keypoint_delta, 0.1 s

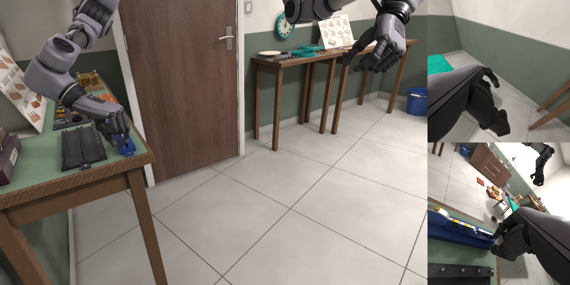R -273 295 599, 15 98 -12, 98 -13 13, 4, tips 15 33 125, 22 61 126, 5 43 74, -11 40 66, -27 37 60. L 303 140 586, -63 77 8, 3 -7 100, 32, tips 15 -14 109, 24 -79 111, 5 -43 74, -11 -40 66, -27 -38 59. Base. Camera 1197, -3 47 88, 100 6 0

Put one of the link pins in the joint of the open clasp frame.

R499500503t500500500i500500500m500500500r500500500l500500500 L500500500500500505500500496t500500500i500500500m500500500r500500500l500500500 B500500500
